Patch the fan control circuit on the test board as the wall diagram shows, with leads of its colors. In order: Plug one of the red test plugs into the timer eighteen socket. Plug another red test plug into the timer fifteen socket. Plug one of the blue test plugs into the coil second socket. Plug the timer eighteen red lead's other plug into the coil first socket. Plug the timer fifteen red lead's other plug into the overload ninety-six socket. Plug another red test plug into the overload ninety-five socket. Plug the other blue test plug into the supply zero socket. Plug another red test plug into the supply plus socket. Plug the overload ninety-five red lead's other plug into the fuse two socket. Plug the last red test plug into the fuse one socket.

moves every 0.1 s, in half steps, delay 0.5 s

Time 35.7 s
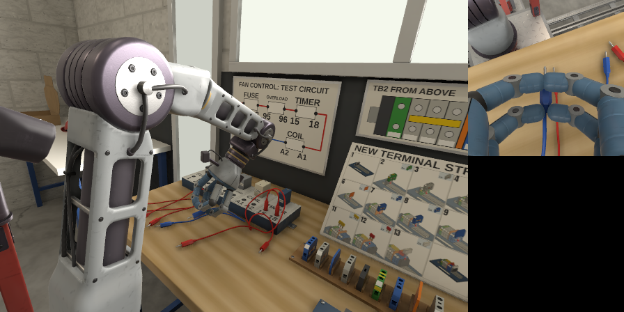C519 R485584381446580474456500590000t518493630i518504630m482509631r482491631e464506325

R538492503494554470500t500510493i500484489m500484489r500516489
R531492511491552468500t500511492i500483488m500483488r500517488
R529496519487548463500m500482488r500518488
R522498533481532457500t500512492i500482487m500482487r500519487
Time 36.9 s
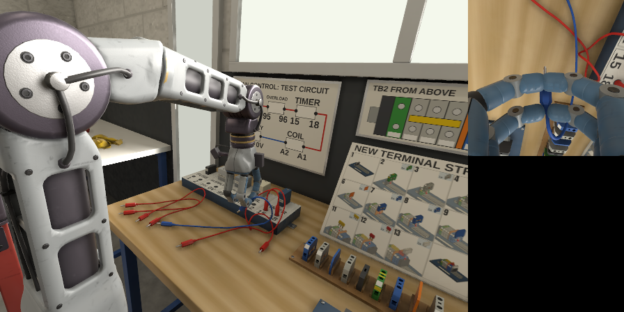C519 R510578383507600495547501589000t518493630i518503630m482509631r482491631e453505310

R512534600498482461500t500516488i500476481m500476481r500525481
R535540585499490474500i500476480m500475480
R553538561t500517487i500475479r500526480
R553528532m500474479r500526479
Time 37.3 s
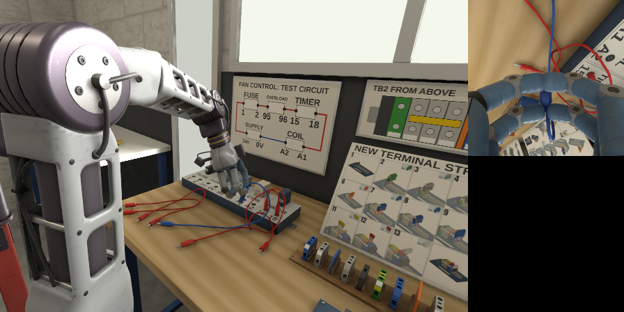C519 R509580399543590491517502599000t518493630i518503630m482509631r482491631e455505316

R536518514i500474478m500473478r500527479
R517508503t500518486i500474477m500473477r500527478
Ri500473476m500472476r500528477
R502500499t500519485r500528476
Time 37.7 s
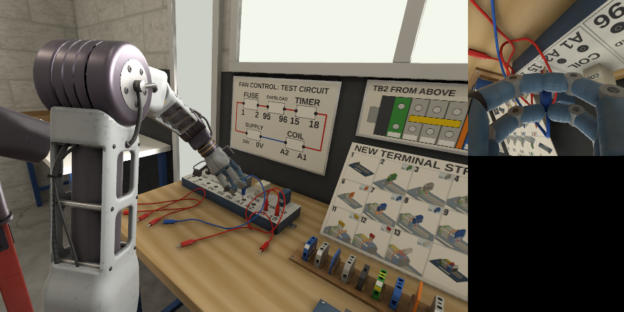C519 R511586419566575497502502600000t518494630i518503630m482509631r482491631e457507333

Ri500472475m500471475r500529476
hold
hold
R499504498503500498500
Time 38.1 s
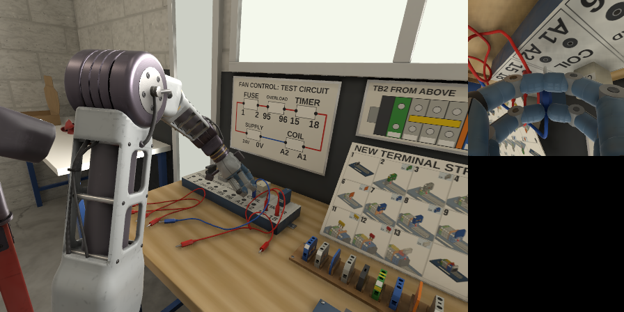C519 R519591423566575497502502600000t518494630i518503630m482509631r482491631e460508339

R499510498505500497500r500529475
R499514498
R500516500
R500518500
R500520500
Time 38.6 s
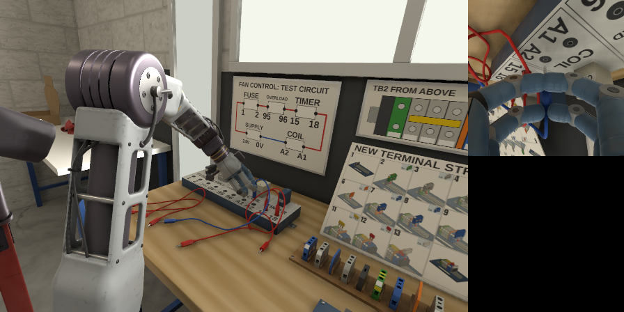C519 R520591423567575498502502600000t518494630i518503630m482509631r482491631e460508339

R500522500
R502524499501500502500
R504526499
R504530499r500529476
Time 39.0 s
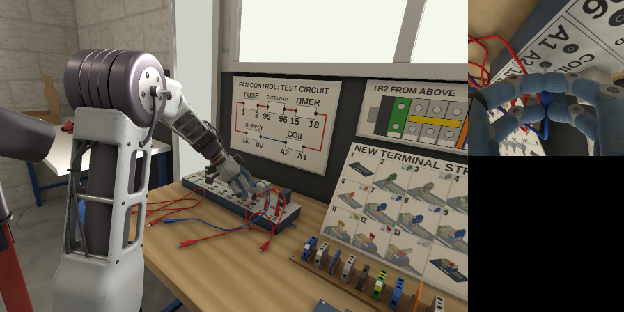C519 R520593423568574499502499600000t518494630i518503630m482509631r482491631e460508339

hold
Rr500529477
R499508498
R499498498
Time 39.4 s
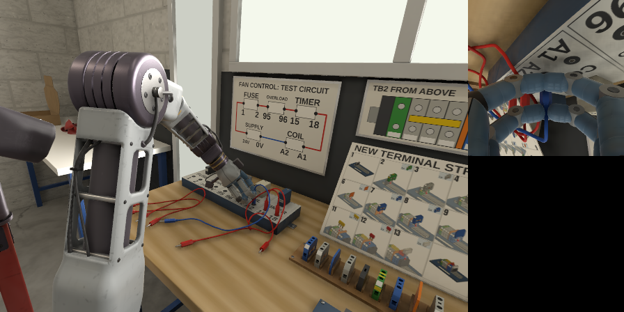C519 R520596423568573500502499600000t518494630i518503630m482509630r482491630e460509340

R499496498
R499496498r500529476
hold
Rr500529475
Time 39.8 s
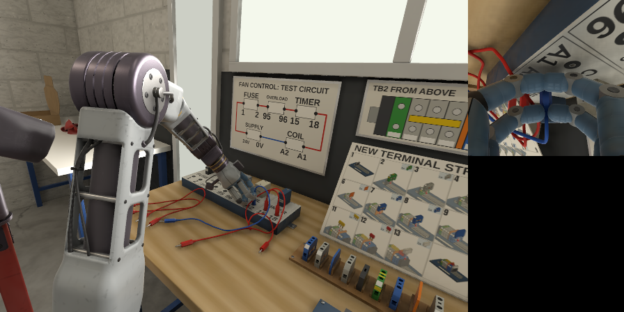C519 R520598423568573500502498600000t518494630i518503630m482509630r482491630e460509341

hold
Rr500528475
Rt500511491i500482485m500480484r500519484
R496496501t500494498i500504496m500500495r500500495
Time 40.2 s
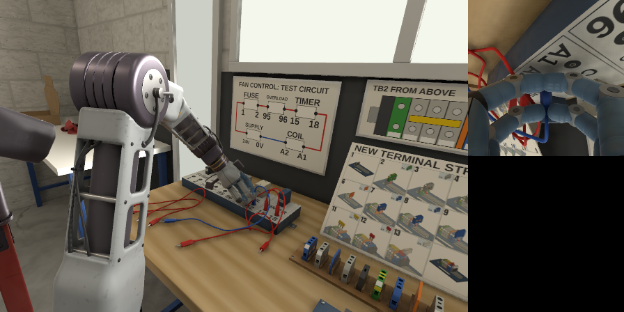C519 R520597423567574500502499600000t518494630i518503630m482509631r482491631e460509341

R487490499t500481500i500521500m500515499r500484499
R479480494t500481502i500523502m500519500r500480501
R468468478499494510500r500483503
R463460462498486523500m500508501r500493501
R470458448496476537500i500503500
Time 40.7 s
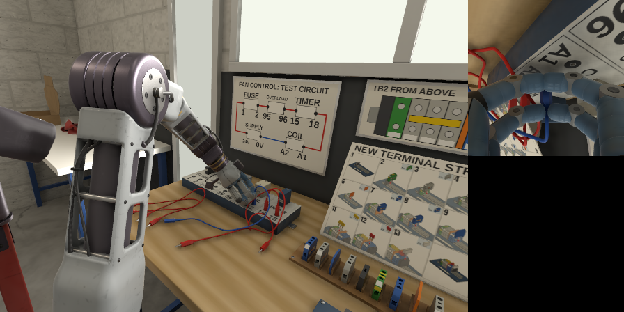C519 R520597423567574499502499600000t518494630i518503630m482509631r482491631e460509341

R484466443493468548500
R500472442492464553500
R511480447488464554500
R520486451482462553500
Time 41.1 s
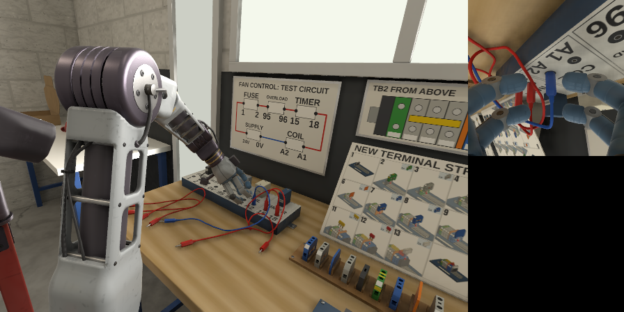C519 R514592420564577501499499600034t518474631i518525631m482526630r482474630e458508336

R528490455479462552500
R534496458477462552500
R539502462473462549500
R544508468469462547500
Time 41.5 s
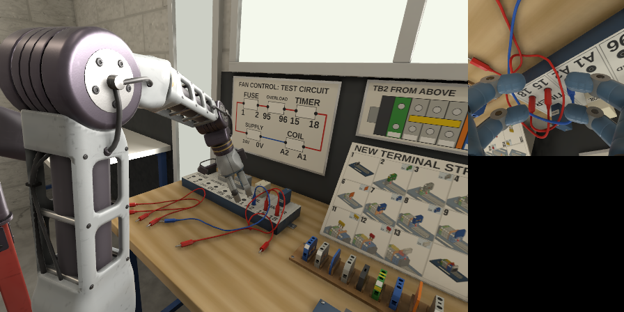C519 R511586409533594508477500597037t518473631i518526631m482527630r482474630e456505319

R548512471467462544500
R553520474463462542500
R554528481461464538500
R550540488462466533500
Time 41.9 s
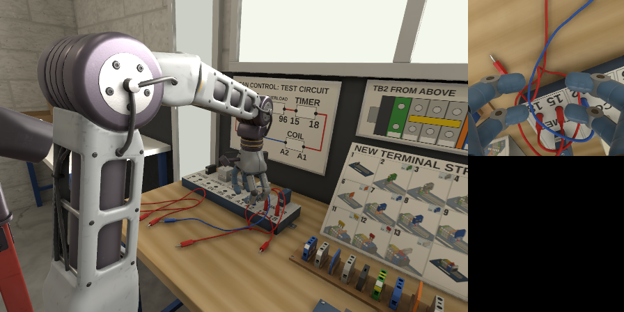C519 R514584400500600500455500589037t518473631i518526631m482527630r482474630e462506323

R540544492467472527500
R524542496479482516500
R511534498
R503518498497498499500
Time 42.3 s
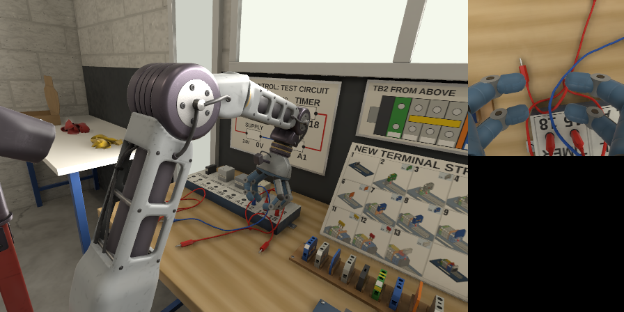C519 R523586393471592474433499574037t518473631i518526631m482527630r482474630e479512340

hold
hold
hold
hold
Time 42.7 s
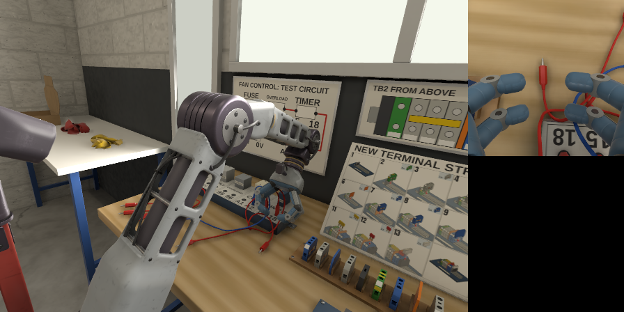C519 R532594391462577449419499559037t518473631i518526631m482527630r482474630e494522355

hold
hold
hold
hold
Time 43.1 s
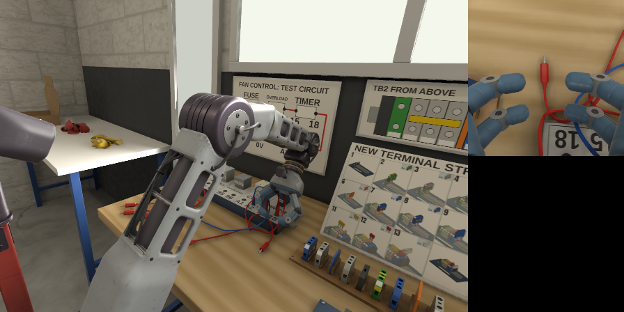C519 R532596390462577448419500559037t518473631i518526631m482527630r482474630e494523356

hold
hold
hold
hold
